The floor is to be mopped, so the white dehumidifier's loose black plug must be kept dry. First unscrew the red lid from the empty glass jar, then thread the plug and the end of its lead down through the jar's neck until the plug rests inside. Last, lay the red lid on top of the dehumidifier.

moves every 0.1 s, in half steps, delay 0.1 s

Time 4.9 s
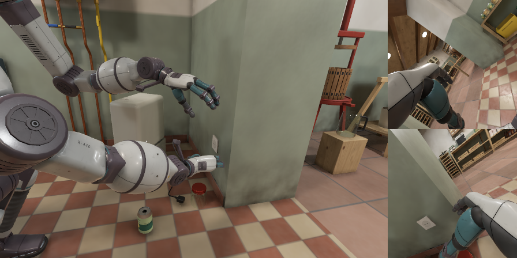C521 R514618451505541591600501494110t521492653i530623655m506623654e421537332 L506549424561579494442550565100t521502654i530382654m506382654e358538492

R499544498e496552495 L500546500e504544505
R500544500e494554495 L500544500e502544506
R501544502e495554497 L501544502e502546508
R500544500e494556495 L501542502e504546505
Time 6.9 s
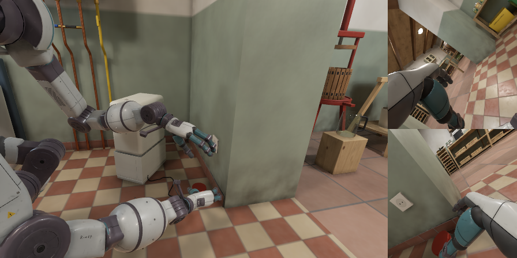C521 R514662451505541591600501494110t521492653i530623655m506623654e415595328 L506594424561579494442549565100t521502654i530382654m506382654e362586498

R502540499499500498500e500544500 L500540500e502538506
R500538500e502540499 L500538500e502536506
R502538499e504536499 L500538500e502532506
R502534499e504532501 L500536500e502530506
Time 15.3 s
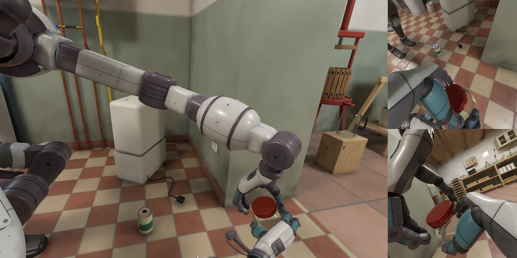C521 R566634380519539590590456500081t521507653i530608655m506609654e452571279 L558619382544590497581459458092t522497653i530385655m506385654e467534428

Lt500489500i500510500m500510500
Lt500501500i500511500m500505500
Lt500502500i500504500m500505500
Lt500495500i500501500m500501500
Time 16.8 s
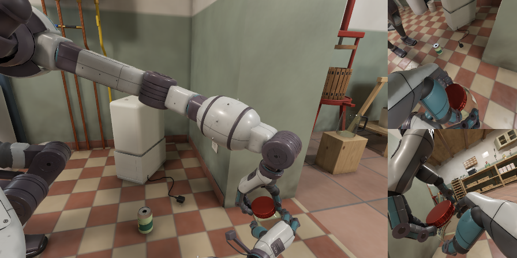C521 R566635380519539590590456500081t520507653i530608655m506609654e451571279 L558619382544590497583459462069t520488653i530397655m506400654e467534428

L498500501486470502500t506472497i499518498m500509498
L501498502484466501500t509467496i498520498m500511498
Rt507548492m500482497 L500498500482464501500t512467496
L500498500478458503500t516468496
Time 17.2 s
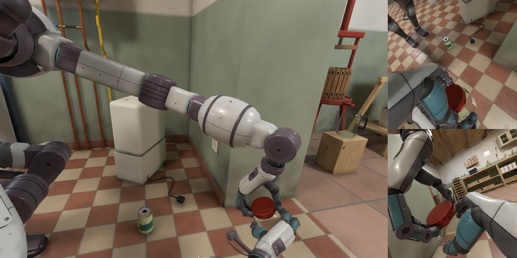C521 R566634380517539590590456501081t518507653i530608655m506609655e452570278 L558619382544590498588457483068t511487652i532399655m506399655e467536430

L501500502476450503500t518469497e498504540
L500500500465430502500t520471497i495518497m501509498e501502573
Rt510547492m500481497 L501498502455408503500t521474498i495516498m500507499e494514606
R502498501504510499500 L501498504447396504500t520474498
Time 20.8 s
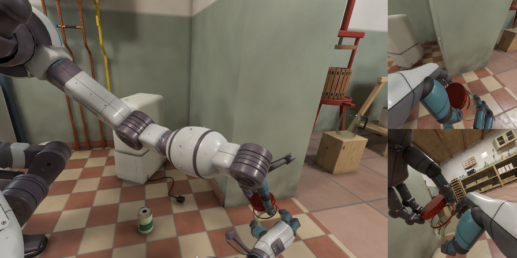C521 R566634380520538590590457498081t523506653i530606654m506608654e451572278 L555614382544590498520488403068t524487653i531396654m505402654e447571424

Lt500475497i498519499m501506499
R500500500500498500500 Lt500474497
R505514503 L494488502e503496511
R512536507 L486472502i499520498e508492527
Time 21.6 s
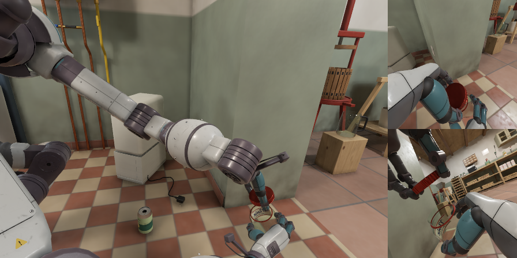C521 R565644387517539591591458500081t522506653i530606654m506608654e454575287 L553609382544590498496500400068t523486653i531396655m504402654e451567436

R468516553500498506500 L498502501527560500500
R469512549500498506500 L500500500523554499500
R468512552500498508500 L500500500523552499500m502507498
R468510552500498506500 L500500500523552499500
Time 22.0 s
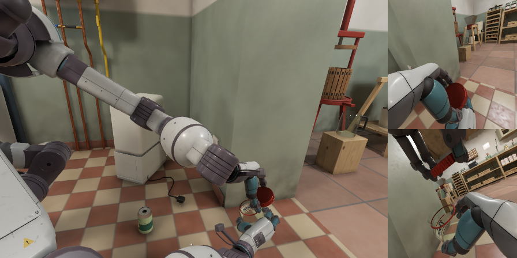C521 R558649399514540591593463502081t521506653i530606654m506608654e452579291 L553609382543590498455520413068t523486653i531396655m504402654e452564452

R469510549500498506500 L500498500523552499500e504474568
R469512549500498506500 L501498502522552497500
R469512551500498506500 L500500500522552497500e503466566
R469512551500498506500 L500500500523552499500
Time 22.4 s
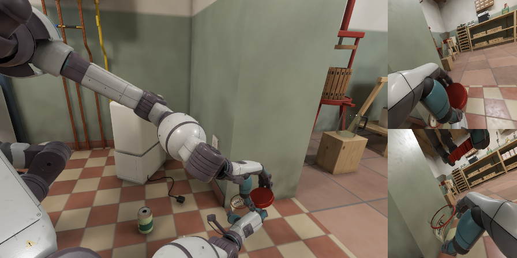C521 R552651409511540591595468503081t521506653i530606654m506608654e449583294 L553609382543590498428533439068t523486653i531396655m505401654e453559465

R469512549500498506500 L500498500523552499500
R469512551500498506500 L501498502523552499500e501458560
R469512551500498506500 L501498502522554497500
R469512551500496506500 L500498500522554497500e504452553
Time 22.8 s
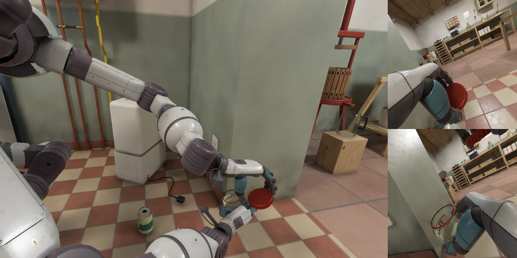C521 R545654420508541591596472504081t521506653i530606654m506608654e447587299 L553609382543590499412542475068t523486653i531396655m505401654e454551476

R469512551500496506500 L500500500523552499500
R471514549500498506500 L502498501523552499500e508442541
R469514551500498506500 L500498500523554499500
R469512551500498506500 L501498502523554499500
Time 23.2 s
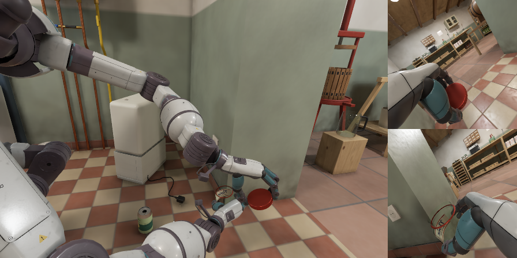C521 R539657430504541591597477507081t521506653i530606654m506608654e445591304 L553609382544590499411543516068t523486653i531396655m505401654e455541485

R472512552500498506500 L500500500523552499500e511436524
R469514551500498506500 L502498501523552499500
R471514550500498506500 L499494502519546501500
R471514550500498506500 L486486508511526503500
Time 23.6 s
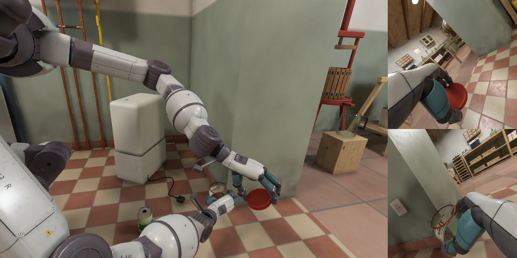C521 R532660441500541591598481508081t521506653i530606654m506608654e443594311 L553609382544590498425538554068t523486653i531396655m505401654e457528490

R474514552500498506500 L475480514e497462524
R473516550500498506500 L469476516499500502500e492474528
R471514550500498506500 L468476518499496502500e488478531
R471514550500498506500 L467470522499496502500e485480534
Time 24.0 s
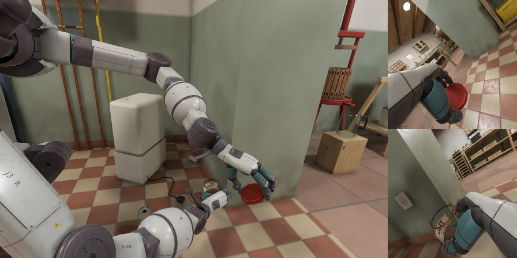C521 R526663452497541591599486510081t521506653i530606654m506608654e441597319 L548605385543590498428536560068t523486653i531396655m505401654e457520495

R472514552500498506500 L464468526499496502500e484476536
R474516552498498507500 L463466530499494502500e481476539
R472516552498498507500 L463468530e482472537
R474516552500498506500 L466466533501496502500
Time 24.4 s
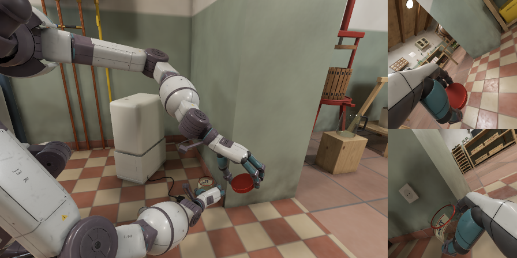C521 R520667463493541591599491511081t521506653i530606654m506608654e439599327 L540599390542591499425535556068t523486653i531396655m505401654e453516502

R474516552500498506500 L467468537501496502500
R474516552500498506500 L469468536499494502500
R474516552500498506500 L469468536499494502500
R476518551499498504500 L472468538501496502500e477468534
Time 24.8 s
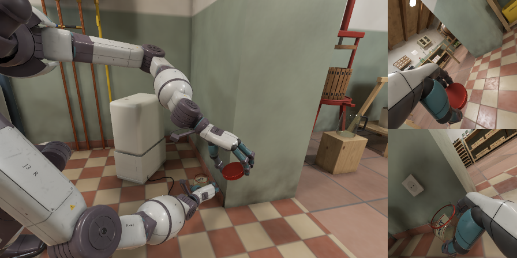C521 R515670473490540591599495513081t521506653i530606654m506608654e438600336 L533592398541591499423535554068t523486653i531396655m505401654e448512511

R475518549499498504500 L474468539501496502500
R473520548499498504500 L475466541501496502500
R473524550499500504500 L473464548499494502500
R470544553499500502500 L467452564499492502500e453458552
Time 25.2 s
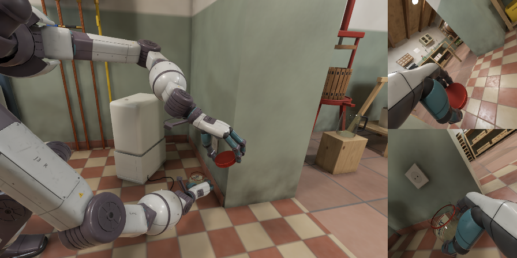C521 R509674484487540591599499514081t521506653i530606654m506608654e438600346 L527585406540591501421534551068t523486653i531396655m505401654e443506518

R467560550 L460442581499492504500e439442562
R475564535e498478597 L460436589499492504500e428442566
R485560519e495476595 L463438593499490504500e422448565
R494546508e489474587 L466440596499490504500e418450560
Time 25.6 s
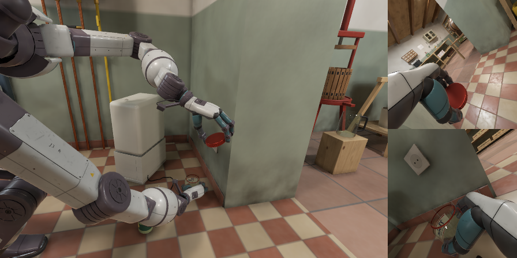C521 R503686492487540591599499515081t521506653i530606654m506608654e437597364 L519573423539592502418533546068t523486653i531396655m505402654e430497531

R495532506t501532498i499481499m501489499 L469440597499490504500
R500516500t500508500i500495500m500497500 L473440598499490504500t501471496i498522498m501508499e409454552
Rt500499500i500501500m500501500 L475442597499490504500e411458544
L480446592499492504500e410482542
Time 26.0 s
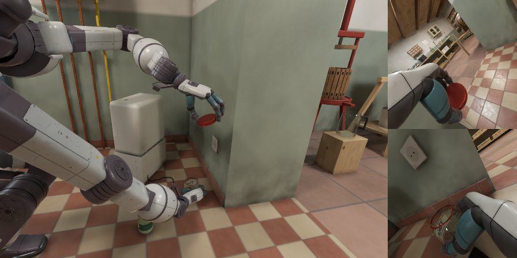C521 R503691493487540591599499515083t522504653i530607655m506608654e434593379 L513561443537593504414532540068t523486653i531396655m505402654e412488543

Rt499500500m500501500 L481452583499492504500e417498537
Ri500501500m500501500 L486460571499492504500
Rt499498500i500503500m500504500 L491468553e448500520
Rt499495500i499507500m500507500 L497484530e472506511
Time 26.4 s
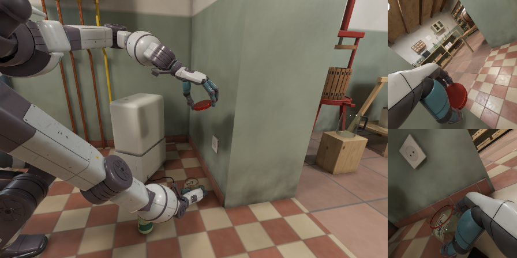C521 R503692493487540591599500515087t522502653i530609655m506610654e434593379 L509551459534594505411531535068t523486653i531396655m505402654e395486551

Rt499492500i499510500m500509500
Rt500496500i500506500m500505500 L500500500
Rt501500500
R499496498 L497498505500498500500
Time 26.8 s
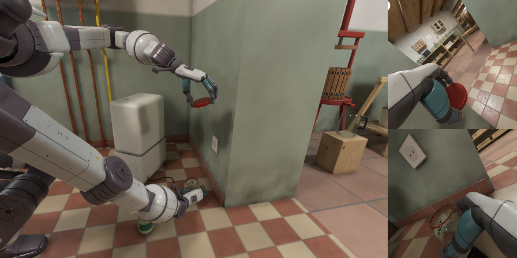C521 R503692493487540591599500515102t521496653i530618655m506619654e434593378 L508550461534594505411530535068t523486653i531396655m505402654e391486552

R501482489t500501500 L489500520500496500500
R502466479 L480498531500496500500
R502454472 L473496542501496502500
R501444470494498502500 L462496560501492502500
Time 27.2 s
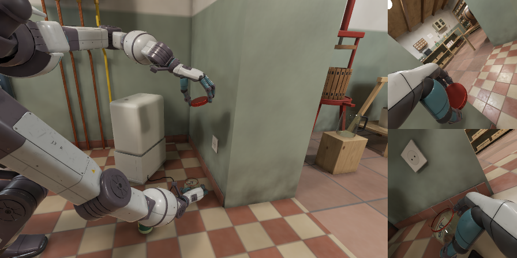C521 R503687490487541590599500514101t522497653i530618655m506619654e436596367 L506550466534594506410530533068t523486653i531396655m505402654e387487554

R503436468487496504500 L451496580501490502500e407528524
R505436474478494503500 L443494588501490502500
R504448480471492502500e430540475 L441494589501490502500
R505460482466492504500e443530498 L443494588501488502500
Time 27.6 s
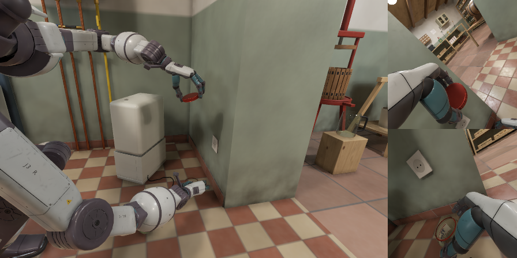C521 R503676485483552584598504517101t521497653i530618655m506619654e429604348 L495549482532594508408529527068t523486653i531396655m505402654e369492558

R509462481464494505500t500504500i500498500m500498500 L446496590501488502500
R506462484464494505500t500507500i500495500m500495500 L446494590501488502500
R504462486464494505500t500510500i500492500m500491500 L443494588501488502500
R501462489462494505500t500510500i500490500m500490500 L443496588501490504500
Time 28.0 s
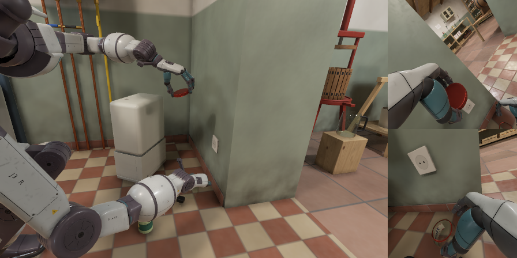C521 R505669479478570568597512520092t522503653i530615655m506615654e421608348 L484547500531594511406529519068t523486653i531396655m505402654e346496558

R497462490462492505500t500511500i500490500m500489500 L443496588501490504500
R491464492462492505500t500511500i500489500m500489500 L446494590499488502500
R484468494462492505500t500511500i500489500m500489500 L445494588501488502500
R477472499462492505500t500510500i500489500m500490500 L443494588501490502500
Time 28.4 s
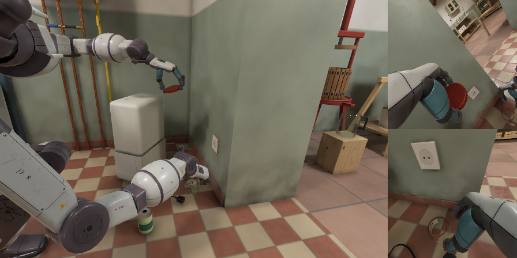C521 R504662476473584546596521519064t522516653i530601655m506601654e425606350 L472546519529595513404527511068t523486653i531396655m505402654e326500556

R468480503464492505500t500509500i500490500m500490500 L444494590501490502500e421520474
R459486508466490500500t500509500i500490500m500489500 L444494590501488502500
R449494511473488494500t500508500i500495500m500495500e510492518 L446494585501488502500
R439504514486488481500t500503500i500495500m500495500e488508493 L450496578501490502500
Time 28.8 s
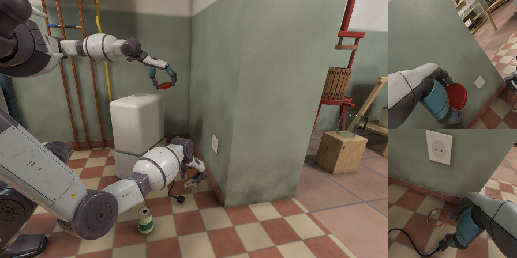C521 R497658475470592523595526519039t522528653i530588655m506587655e430603356 L460545537527595515404526504068t523486653i531396655m505402654e309503550

R433514514498486471500t500502500i500496500m500497500 L456496570501492502500
R431528514503484468500t500502500m500497500 L465496557501492502500
R436538515505484467500t500503500i500498500 L473496544501494502500
R444550515507486467500t501511498i500493498m500496499 L486500523
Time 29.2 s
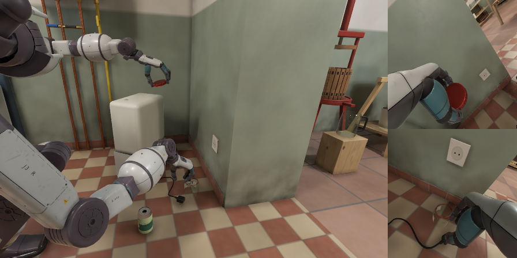C521 R485661477487597519596507528032t522531653i530583655m506584654e424606352 L451544550525595517403525499068t523486653i531396655m505402654e299505546

R452556514507486467500t500501500i500500499m500499500
R464556513505486469500i500502500m500501500e467514481
R472548511507488475500i500504501e475510487
R483530505504492484500m500501500 L500500500
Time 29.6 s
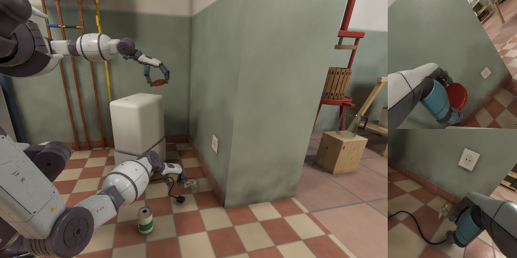C521 R477672480508597522592484537028t522534653i530582654m506583654e415610348 L450545552524595517403525498068t523486653i531396655m505402654e298505545

hold
hold
R502502499
R499504502501502502500t500501500i500499500m500499500
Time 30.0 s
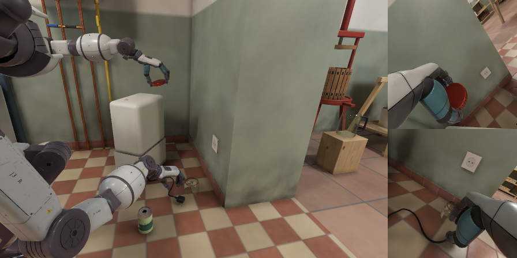C521 R476674480512597523590480539030t522533653i530583654m506583654e413611347 L450545552524595517403525498068t523486653i531396655m505402654e298504545

R492518515495510506500t500502500
R483536528486518510500t501509498i500495499m500497499e497492566
R478544538483522512500t500501500i500499500m500499500e519480584 L500500500
R482548537481524512500t500505499i500497500m500498500e535470588
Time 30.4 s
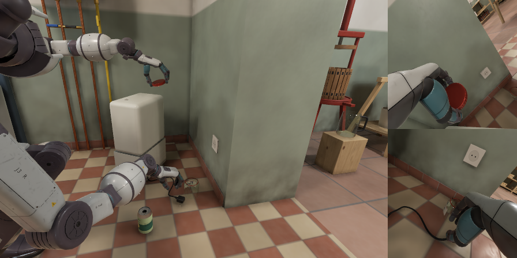C521 R473679484508598517594487532023t522538652i530580654m506581654e412610353 L450545552524595517403525498068t523486653i531396655m505402654e298504545

R483550532483524512500t499497501i500501501m500500501e537464589
R487552527483522512500t500502500i500498500m500499500e534460586 L500500500
R492552515490514507500t500497501i500501500m500501500e530468564
R497546509e524476539
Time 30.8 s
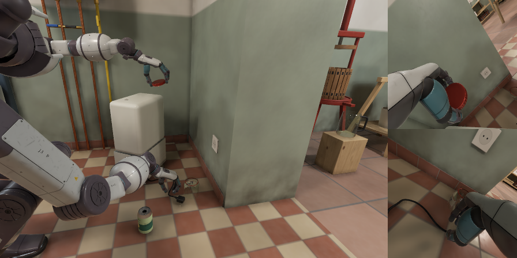C521 R470690489502600504598497517022t522538653i530580654m506581654e419604371 L450544552524595517403525498068t523486653i531396655m505402654e298504545

R498538501498500501500e518484520
R501524502e513488515
R500514500
Rt500499500
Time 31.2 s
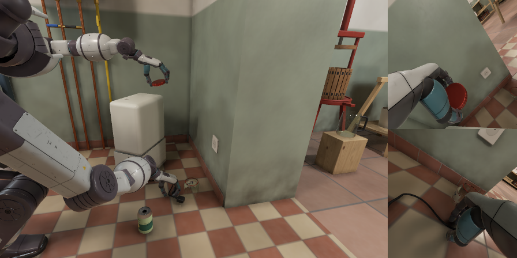C521 R470697490502600503599497517026t521535653i530581654m506582654e423600377 L450544552524595517403525498068t523486653i531396655m505402654e298504545

Lt502472496i497521497m502508498
hold
hold
R499506498e504498501
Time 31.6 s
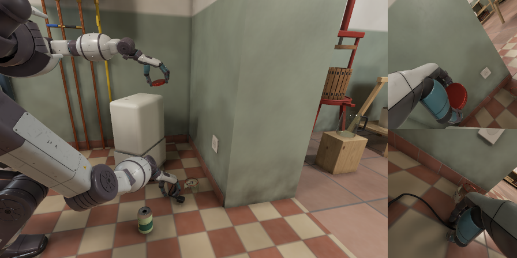C521 R470697490501600503599498517026t521535653i530581654m506582654e423599378 L450544552524595517403525498068t523487653i530396654m505402654e298504545

Rt501500500i500499500m500499500e510496499
Rt501504500i500496500m500495500
hold
Ri500496500m500495500
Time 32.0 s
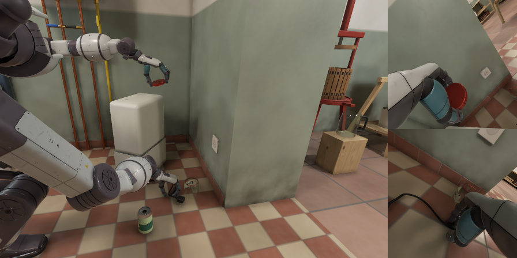C521 R470697490501600503599498517023t521535653i530578654m506579654e425599377 L450544552524595517403525498068t523487653i530396654m505402654e298505545

R499506498t501505500i500496500m500495500 Lt501473496i498520498
Ri500496500m500495500
Rt501506500i500495500m500495500
Rt501507500i500495500m500495500
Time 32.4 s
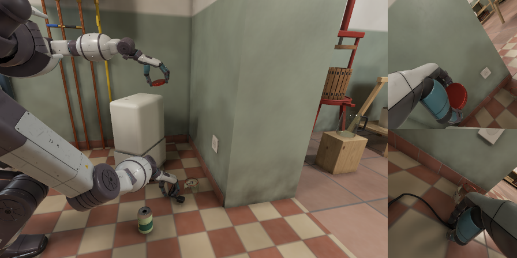C521 R470696490501600503599498517016t521537654i530574654m506573654e425599377 L450544552524595517403525498068t523487653i530396654m505402654e298505545

Rt501508499i500495500m500495500
Rt501509499i500495500m500495500
Rt501510499i500495500m500496500
Rt501510499i500495500m500496500
